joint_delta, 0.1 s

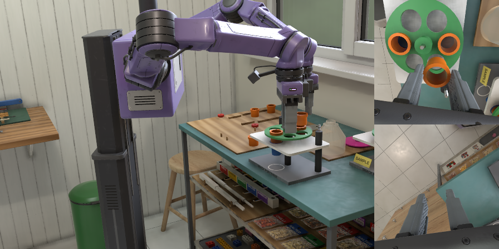R joints 156 62 23 111 -39 -93 54, 455 -356 266, 0 0 -100, -6 100 0, 32. L joints 121 -3 48 73 -21 -77 5, 532 -29 208, 0 0 -100, 94 35 0, 42. Torso joints 724. Base. Camera 324 -1486 634, -11 95 -30, 99 10 -7

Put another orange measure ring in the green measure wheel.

R501500500501500500500500 L477487492491481528488490
